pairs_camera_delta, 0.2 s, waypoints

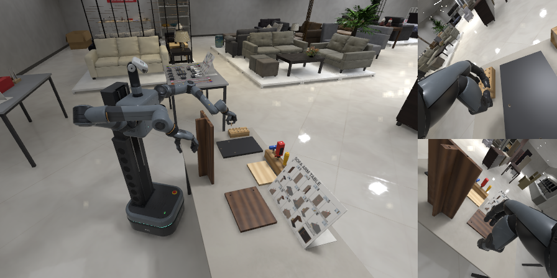R -114 50 1083, 3 83 55, 93 -23 28, 45, tips 17 16 124, 26 78 124, 6 78 124, -15 78 121. L 183 -123 1756, 1 83 56, -80 35 -50, 0, tips 17 -36 107, 25 -54 109, 6 -44 67, -13 -42 59. Base. Camera 1799, -1 -83 -56

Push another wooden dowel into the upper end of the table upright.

R: position x=+0 y=+0 z=+0 thumb thumb_x=+0 thumb_y=+0 thumb_z=+0 index index_x=+0 index_y=+0 index_z=+0 ring ring_x=+0 ring_y=+0 ring_z=+0 | L: position x=-18 y=-1 z=-52 rotation rx=+0.1 ry=+4.6 rz=+3.1 grip=+1 thumb thumb_x=+1 thumb_y=-3 thumb_z=-1 index index_x=+0 index_y=+3 index_z=-2 middle middle_x=+0 middle_y=-1 middle_z=-1 ring ring_x=+0 ring_y=-1 ring_z=-1 | base forward=+0 left=+0 turn_left=+0.0
